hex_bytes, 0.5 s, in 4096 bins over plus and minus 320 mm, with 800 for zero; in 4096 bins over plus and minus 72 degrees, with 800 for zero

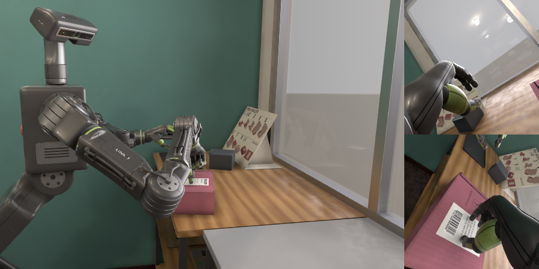R -29 351 1136, 14 99 0, 4 -1 100, 22, tips 16 21 124, 15 73 126, 6 44 74, -10 40 66, -22 39 59. L -95 281 1371, 82 56 14, -55 83 -8, 21, tips 15 -29 124, 24 -65 126, 7 -65 125, -10 -41 66, -21 -39 60. Base. Camera 444, 0 17 98, 100 -2 0

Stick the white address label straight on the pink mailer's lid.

7CF802808800800800C1B7F87FF7FF8008008008008008008008008008008008008037FA808800800800C7D800800800800800800800800800800800800800800800800800800
